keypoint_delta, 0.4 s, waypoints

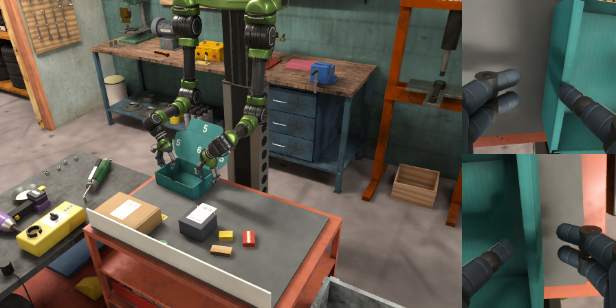R -371 1073 1682, -1 99 -11, -82 6 57, 37, tips 0 -30 145, 12 24 146, -12 24 147. L -156 1051 1517, -13 99 1, -79 -11 60, 35, tips 0 27 146, 12 -26 147, -12 -26 147. Base. Camera 1968, -2 52 86, 100 4 0

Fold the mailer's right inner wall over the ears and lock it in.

R497468498498499503507499499t500503501i500502500m500502500 L497518502505502501513499496t500503502i500500500m500500500 B500500500
